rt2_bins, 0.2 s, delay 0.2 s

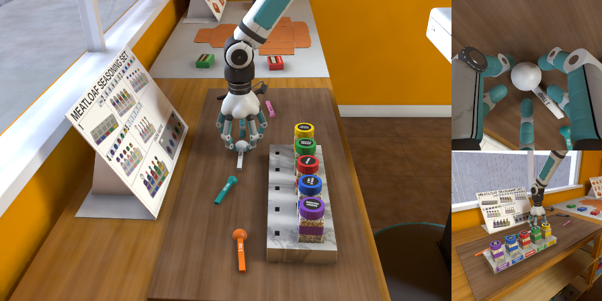R 653 70 35, 0 0 -100, 0 100 0, 56, tips 0 -36 147, 34 -11 147, 21 29 146, -21 29 147, -34 -11 146. Base. Camera 571 1114 660, 10 -84 -53, -99 -9 -4

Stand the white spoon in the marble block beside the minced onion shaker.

0 128 128 127 128 128 128 165 128 128 128 128 128 128 128 128 128 128 128 128 128 128 128 128 128 128
